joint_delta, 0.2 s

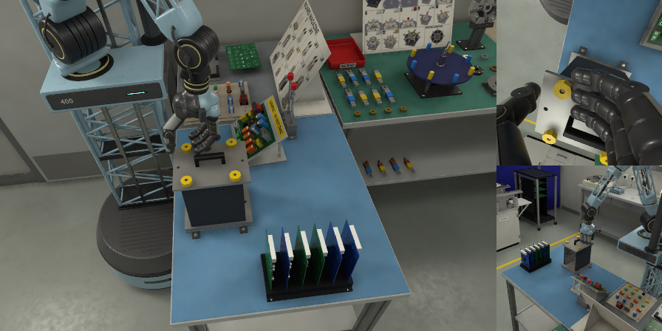R joints -43 18 7 131 -17 37 -39, 378 309 232, 4 -16 -99, -22 96 -17, 45, tips 0 -70 177, 30 -2 168, 0 -1 168, -30 -2 169. Torso joints 629. Base. Camera 1102 378 928, -66 7 -75, 14 99 -4

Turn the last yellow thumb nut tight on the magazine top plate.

R515477502470525554494499t500501500i500499500m500500500r500500500 B500500500
